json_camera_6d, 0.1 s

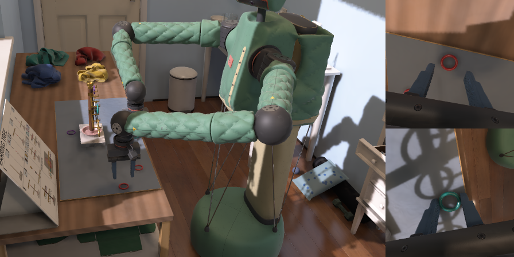R -254 27 1874, -8 87 48, 95 -8 30, 37. L -249 164 1533, -8 87 48, -95 7 -29, 52. Base. Camera 973, 8 -87 -49
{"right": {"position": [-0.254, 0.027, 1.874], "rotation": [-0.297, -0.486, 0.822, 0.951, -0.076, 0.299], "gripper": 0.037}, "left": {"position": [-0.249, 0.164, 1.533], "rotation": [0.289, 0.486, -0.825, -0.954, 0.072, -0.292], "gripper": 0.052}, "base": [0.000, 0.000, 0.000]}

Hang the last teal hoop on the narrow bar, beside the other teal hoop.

{"right": {"position": [-0.255, 0.028, 1.874], "rotation": [-0.296, -0.486, 0.822, 0.952, -0.076, 0.298], "gripper": 0.027}, "left": {"position": [-0.249, 0.165, 1.533], "rotation": [0.291, 0.485, -0.825, -0.953, 0.072, -0.294], "gripper": 0.052}, "base": [0.000, 0.000, 0.000]}
